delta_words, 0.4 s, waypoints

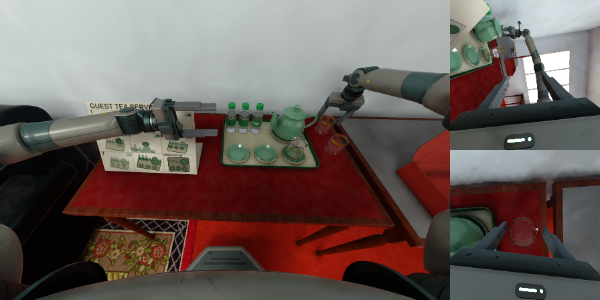R 549 517 632, 6 98 20, 97 0 -26, 98. L -37 305 374, 100 0 1, 0 -100 0, 90. Base. Head 0 50. Camera 590, 0 77 64, 100 0 0

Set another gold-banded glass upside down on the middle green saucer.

R down 5 away 1 tipnear 1 ccw 1 L left 1 up 1 tipaway 0 B500500500
